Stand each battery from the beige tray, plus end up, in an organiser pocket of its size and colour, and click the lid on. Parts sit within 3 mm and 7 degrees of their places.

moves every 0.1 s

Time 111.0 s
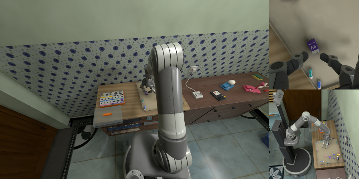C551 R531684393500600500596500471029t500473676i530619662m500525678r470625657e528547321

R501499498500482500500e511498500
R501499499500482500500
R501499499500483500500
R500500499500485500500
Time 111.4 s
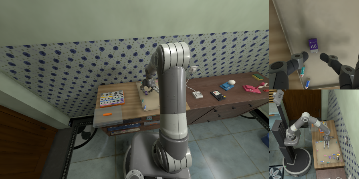C551 R532684392500600500600500499029t500473676i530619662m500525678r470625657e532546321

R500505499500489500500
R501509499500494500500
R501508500500497500500
hold
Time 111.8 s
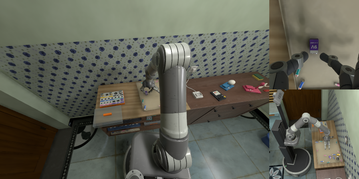C551 R532687392500600500599500511029t500473676i530619662m500525678r470625657e533547322

hold
hold
hold
R500507499500499500500
R501514498500497500500
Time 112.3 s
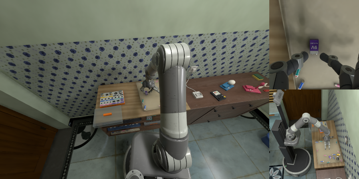C551 R532688392500600500599500511029t500473676i530619662m500525678r470625657e533548323

R501515499500497500500
R501511500
R500508499
R500507500
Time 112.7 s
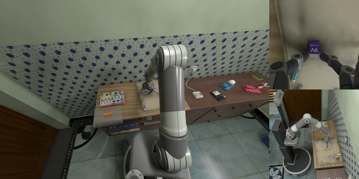C551 R532693391500600500599500514029t500473676i530619662m500525678r470625657e533550326

hold
hold
hold
Rt500505500i500506495m500495500
hold
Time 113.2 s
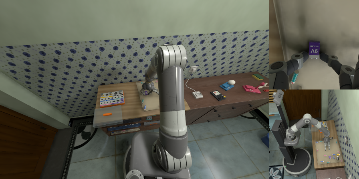C551 R532694392500600500599500514028t500473676i530619662m500524678r470625657e533551326

Rt500505500m500495500
Rt500501499m500498499
R501499500i500499500r500498502
R501496500r500497503
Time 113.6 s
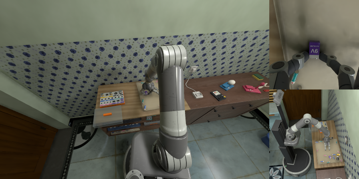C551 R532694391500600500599500514024t500475676i530624658m500522678r470625657e533551326

R500492501t500501500i500499501r500496503
R499489501
R499488502499499500500
R500489503498499500500m500499500r500500501
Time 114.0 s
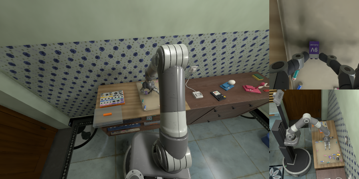C551 R532690392500600500599500515024t500475676i530622660m500522678r470620660e533549324

R499493505494500500500
R499496508488500499500r500499501
R499498510483500497500
R499499510482500497500
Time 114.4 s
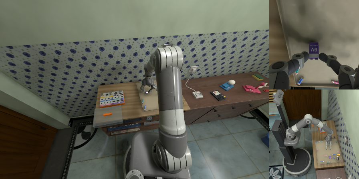C551 R532688395502599484599500515025t500475676i530622659m500523678r470620661e532555331

R498500510483500497500
R499501510483500498500
R499501509
R499501507504500501500
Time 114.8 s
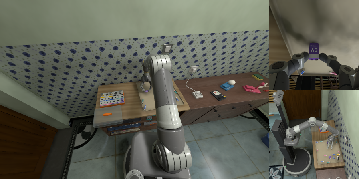C551 R531688398505593463599500514024t500475676i530622659m500522678r470620661e530569340

R499499505514500502500
R499499504518500502500
R499501505519500502500
R499500503520500503500
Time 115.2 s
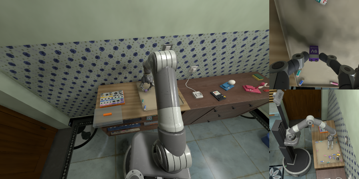C551 R531688401503598482599500515025t500475676i530622659m500523678r470620661e531559333

R501499500516500502500
R501499499
hold
hold
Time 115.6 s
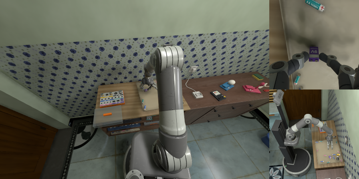C551 R531688402500600500599500515025t500475676i530622659m500523678r470620661e532553328

hold
Rt500503499i500499501m500496499r500498501
R500498500i500497502r500496503
R499486500i500496503m500495499r500494504
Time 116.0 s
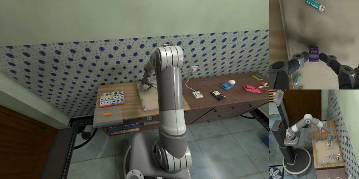C551 R531688402500600500599500514024t500475676i530621661m500522678r470618662e532553328

R496473498500500501500t500503499r500495504
R481471491i500494504r500496503
R466476483498499501500i500494505r500497502
R457483480497499500500i500494504
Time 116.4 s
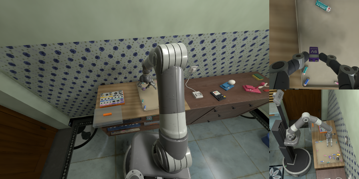C551 R523676398499600499599501515023t500475676i530615665m500522678r470612666e530546321

R455488479497499500500
R454491478497499501500
R454493478497499501500
R454494478497499501500
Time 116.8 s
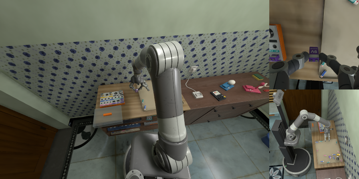C551 R503672388499600495599502516023t500475676i530611667m500522678r470611667e522543315

R454495479498499501500e488498493
R454497478498499501500
R454498478497499501500
R453499478497499501500
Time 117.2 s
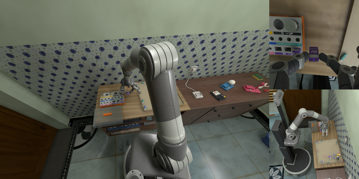C551 R482670379498600492598504517023t500475676i530611667m500522678r470611667e516543312

R453501478497499501500
R455502479498499501500
R460504482498499501500
R474510487
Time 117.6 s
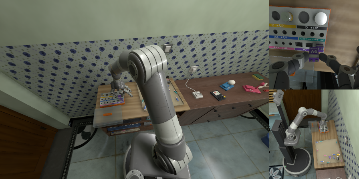C551 R463671369497599488598505519023t500475676i530611667m500522678r470611667e508545311

R489515494
R498510499
R500503500500500501500
hold
